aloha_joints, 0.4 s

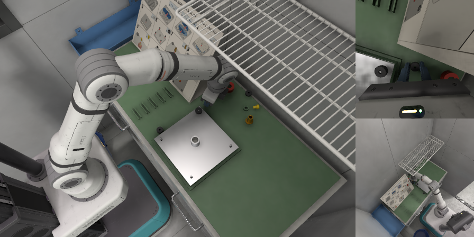R joints 11 32 94 11 62 50, 599 -63 28, -8 19 -98, 92 40 1, 26. Torso joints 358. Base. Camera 262 -434 868, 21 41 -89, 80 -60 -9
[0.188, 0.551, 1.633, 0.200, 1.080, 0.870, 0.23, 0.358, 0.000, 0.000, 0.000]

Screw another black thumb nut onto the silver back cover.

[0.189, 0.547, 1.630, 0.199, 1.087, 0.871, 0.00, 0.358, 0.000, 0.000, 0.000]
